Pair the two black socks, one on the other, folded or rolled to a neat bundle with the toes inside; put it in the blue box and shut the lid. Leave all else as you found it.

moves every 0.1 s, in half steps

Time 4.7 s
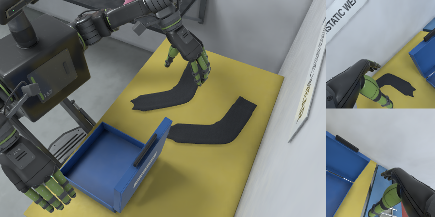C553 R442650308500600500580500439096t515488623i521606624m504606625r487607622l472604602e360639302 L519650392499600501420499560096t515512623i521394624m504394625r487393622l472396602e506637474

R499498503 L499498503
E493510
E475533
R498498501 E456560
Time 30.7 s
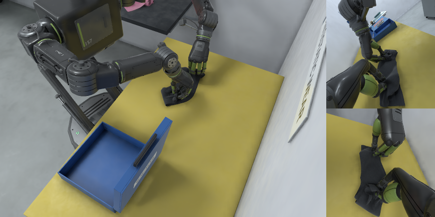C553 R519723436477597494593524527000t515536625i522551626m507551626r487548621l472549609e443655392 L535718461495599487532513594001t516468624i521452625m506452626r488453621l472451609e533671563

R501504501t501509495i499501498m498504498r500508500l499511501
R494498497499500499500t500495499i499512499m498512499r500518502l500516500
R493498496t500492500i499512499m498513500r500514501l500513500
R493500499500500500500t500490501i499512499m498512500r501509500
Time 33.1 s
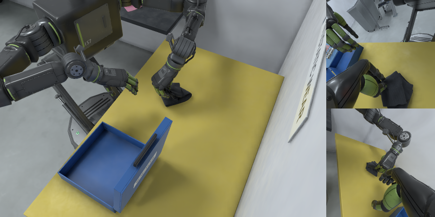C553 R466696415517598505595483527061t515509624i521585626m504585625r488585622l473587610e369655372 L504716431521598508592478532000t518467624i521452625m503454625r488453621l472451609e536667505

L467554493500516494500t502465484i497521489r500499500e490520473
L480534497500510497500t500473489i498513494m501502497r499495501l499496501e494510486
L496510501t498491497i500494500m501490499r499486501l499490501
Lt497504500i499486500m501484500r500484500l500483501
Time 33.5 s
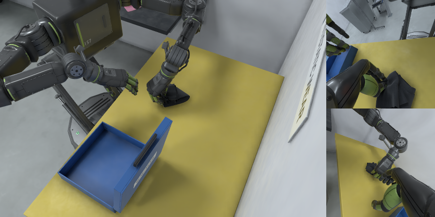C553 R466696415517598505595483527061t515509624i521585626m504585625r488585622l473587610e369655372 L501722430523597507593476526003t518465623i523447626m503447625r487445622l471444610e535669501

Lt496507501i498484501m501487500r501489500l500487500
Lt497509502i498486499m501486501r501492500l501493499
Lt498507501i499493499m500494500l501496499
Lt499505500i500499499
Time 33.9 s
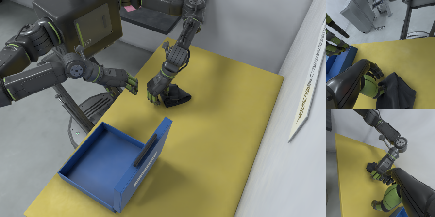C553 R466696415517598505595483527061t515509624i521585626m504585625r488585622l473587610e369655372 L501722430523597507593476526025t515473625i520433625m504433625r488434622l472433609e535669501

Lt499503500m500501500
R501498504 L501498504
hold
R501498504 L501498504t500499500
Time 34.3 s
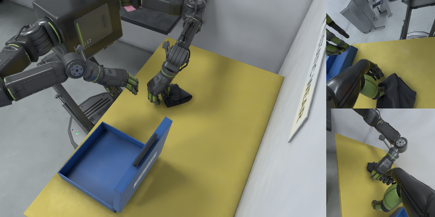C553 R467696415517598505595483527061t515509624i521585626m504585625r488585622l473587610e369655371 L501722430523597507593476526026t514475625i521434625m504434625r488434622l472432609e535669501

hold
Lt501498500
Lt501498500
L500494503t501502500i500497501m500497500r500497500l500497500
L503486503
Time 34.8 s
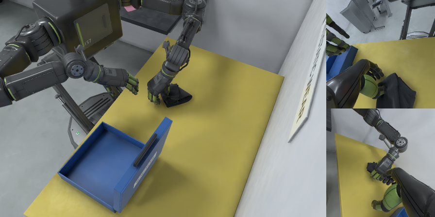C553 R467696416517598505595483527061t515509624i521585626m504585625r488585622l473587610e369655371 L501721430523597507593476526027t515474624i521433625m504433625r488433622l472431609e535669502

L506464506t501503500i500498500r500497500
L507432510500498500500
L514424525497490503500t500511500i500489500m500489500r500489500l500489500
L528442551493480507500t500522500i500477500m500483501r500479500l499478499e520478571
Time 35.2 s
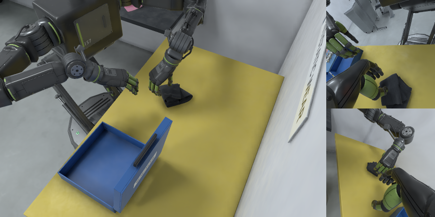C553 R467696415517598505595483527061t515509624i521585626m504585625r488585622l473587610e369655371 L504708434521598507592478532040t515481625i521426626m504426625r488425622l472423610e536664505

R514500508500500497500 L543462573492472508500t500527500i500472500m500476501r500478501l499475496e523490599
R541504518501500493500 L550472583492468511500m500480500r500482500l500483495e517500613
R559508525503500492500e562494491 L551476585490466513500m500487499r500488499e509506622
R564512527503500492500 L551478585490466513500m500494499e499508623
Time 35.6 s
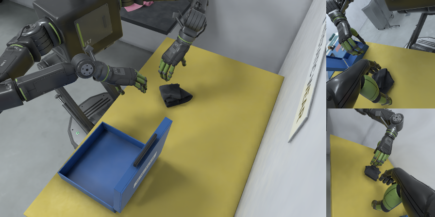C553 R476698419521598507594478527061t515509624i521585626m504585625r488585622l473587610e377655370 L515702451512599503583488555087t515505625i521402625m504403626r488403622l472404606e540664530

R561510527501500490500 L548478585492466511500r500497499e487502620
R559510525503500489500 L548480585492466511500
R559510525503500489500 L548476585492466511500
R559508525503502489500 L548476585490466513500
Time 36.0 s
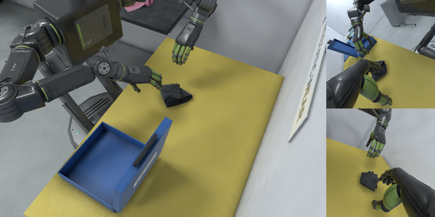C553 R490700425528596508592471526061t515509624i521585626m504585625r488585622l473587610e391657369 L526698469503600498566500575088t515505624i521402625m504402625r488401621l472404606e536665556

R545508520501502490500 L548478585490468513500
R521502510 L547478583492468511500
L534482565494474508500
L514490531499488504500
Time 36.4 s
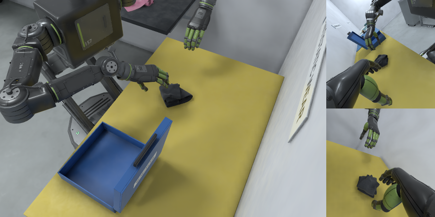C553 R495701427531595509591468526061t515509624i521585626m504585625r488585622l473587610e398659370 L535694485496600492549509587088t515505624i521402625m504402625r488401621l472404606e526665575

hold
hold
hold
R497498500
hold
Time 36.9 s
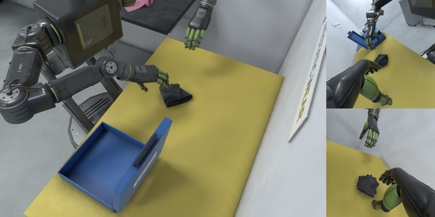C553 R495701426531595509591467525061t515509624i521585626m504585625r488585622l473587610e398659370 L535694485495600492549509587088t515505624i521402625m504402625r488401621l472404606e526665575

R494498497 L494496497
R494498497
hold
L497498500
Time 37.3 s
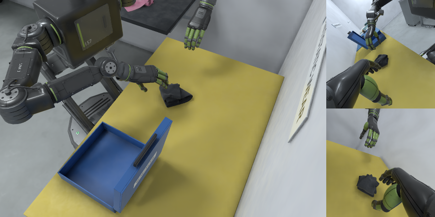C553 R495701426531595509591467525061t515509624i521585626m504585625r488585622l473587610e397659370 L535694484496600493549509587088t515505624i521402625m504402625r488401621l472404606e526665575

hold
R503502503
R524522516503500494500
R545544528503500489500
R547554530503500489500
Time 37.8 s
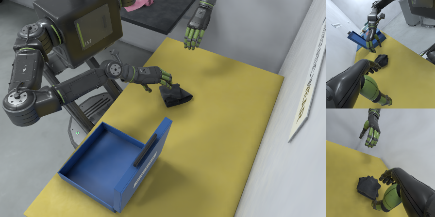C553 R500706429535593510590464525061t515509624i521585626m504585625r488585622l473587610e403665370 L534694484496600493549509587088t515505624i521402625m504402625r488401621l472404606e526665575

R535550521503500492500
R517546511501500493500
R504542504
R499540501
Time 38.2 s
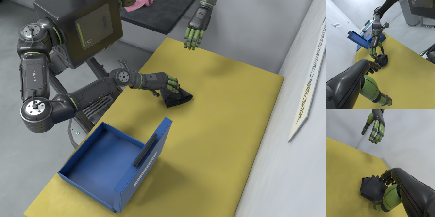C553 R506717432539591511588459525061t515509624i521585626m504585625r488585622l473587610e408677372 L535694484496600493549509587088t515505624i521402625m504402625r488401621l472404606e526665575

R497536500t500507500i500496500m500495500r500495500l500496500
R499524499
Ri500496500m500495500
R497502500t500504500i500495500m500495500r500495500l500497499
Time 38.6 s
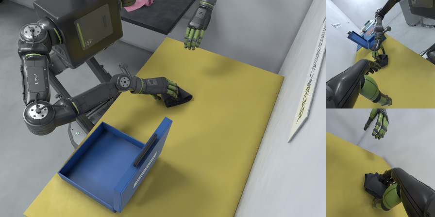C553 R506723432539591511588459525051t515515624i521581626m504580625r488581622l473583610e407681373 L535694484496600493549509587088t515505624i521402625m504402625r488401621l472404606e526665575

Rt500504500i500495500m500495500r500495500l500497500
R497502500i500495500m500495500r500495500l500496500
R497502500t500503500i500494500m500495500r500494499l500495500
R497502500t500503500i500494500m500495500r500494499
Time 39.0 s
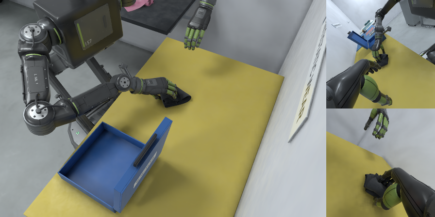C553 R506723432539591511588459525042t515519624i521576626m504575625r488575622l473579609e407681373 L535694484496600493549509587088t515505624i521402625m504402625r488401621l472404606e526665575

Rt500503500i500494500m500495500r500494500l500496500
R499504499t500503500i500494500m500495500r500495500l500495500
Rt500503500i500493500m500495500r500496500
R497504500t500503501i500493500m500494500r500495500l500496500
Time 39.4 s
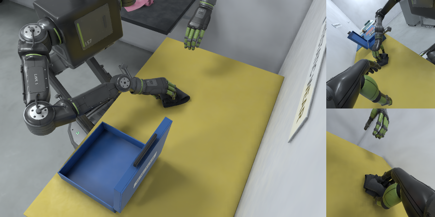C553 R506723432539591511588459525034t515522624i521571626m504571626r488568622l473573609e407681373 L535694484496600493549509587088t515505624i521402625m504402625r488401621l472404606e526665575

Rt500504500i500492499m500494499r500495500l500495500
R497506500t500498500i500491499m500494499r500495500l500495500
Ri500492499m500494500r500495500l500495500
R496508499t500497500i500493499m500495500r500495500l500495500
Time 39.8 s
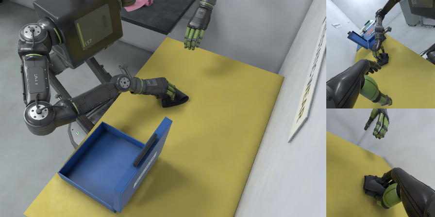C553 R506723433540591511588459525027t515523624i521565626m504565626r488562622l472567609e407682373 L535694484496600493549509587088t515505624i521402625m504402625r488401621l472404606e526665575

Ri500498499m500495500r500495500l500495500
R497510497m500494499r500494500l500495500
R499510499m500494499r500494500l500495500
Rt500505499i500495499m500498499r500498499
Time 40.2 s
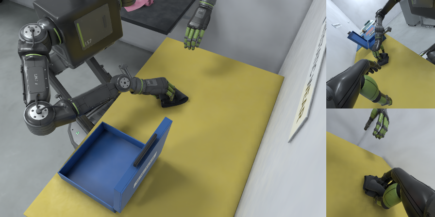C553 R506723433540591511587458525027t515522624i521565625m504562626r488557622l472560609e407682373 L534694484496600492549509587088t515505624i521402625m504402625r488401621l472404606e526665575

Rt501517496i500489497m501496498
R499504499t503531490i499482494m501492496r500500499
R499492499t504536486i499479492m501489496l500499500
R500468500499502510500i499480492m500489496r500498500
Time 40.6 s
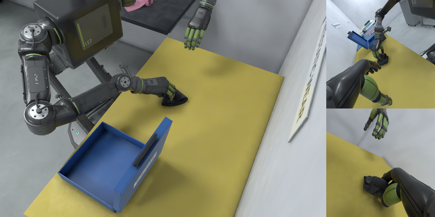C553 R506722432539592511588460525011t516535622i521562625m504561625r487558622l472559609e408681373 L535694484496600493549509587088t515505624i521402625m504402625r488401621l472404606e526665575

R501442501497504517500t500503500i500494499m500498500r500498500
R506424503494506520500t502517495i499486496m500494498r500497500l500499500
R507416504493506521500t504531486i498478492m500489496r500497499l500498500
R507412504494506523500t504533485i499478491r500496499e535396518
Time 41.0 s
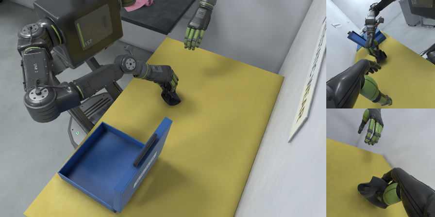C553 R508706433525597506594475522010t515535623i520561626m504560625r487557622l472557609e415663374 L535694484495600493549509587088t515505624i521402625m504402625r488401621l472404606e526665575

R507418504496506521500i499477491m501489496l500498500
R503448503496504513500t504532484m501488495r500496500l500498500
R499480501t504533484l500498500
Ri501477490m500488495r501496499l500498500
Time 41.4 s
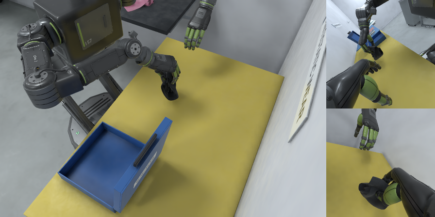C553 R509697433517599503596483521009t514535623i517560626m503558625r487555623l472555609e419651377 L535694484496600493549509587088t515505624i521402625m504402625r488401621l472404606e526665575

Rt505534483i502477490
Ri502476490l500498500
Rt505535483m502488495r500497499
Ri496477490r500496499
